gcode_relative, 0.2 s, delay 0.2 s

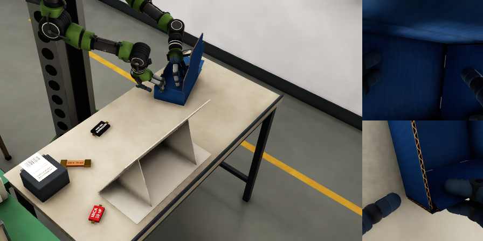R 405 -94 841, 48 27 -83, 87 -8 48, 45, tips 0 -31 129, 12 30 130, -12 31 130. L 488 -9 857, 37 -35 -86, 4 -92 39, 92, tips 0 54 145, 12 -55 146, -12 -55 146. Base. Camera 941 -1391 2012, -22 69 -69, 93 35 5

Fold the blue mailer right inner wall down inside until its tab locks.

T1 G91 G1 X-0.9 Y0.0 Z0.5 A0.0 B0.0 C0.0 S43.9
T1 M100 (middle) 0.0 -1.7 -0.6
T2 G91 G1 X-1.4 Y-1.6 Z-8.3 A3.0 B0.3 C0.1 S121.4
T2 M100 (middle) 0.0 -1.3 0.5
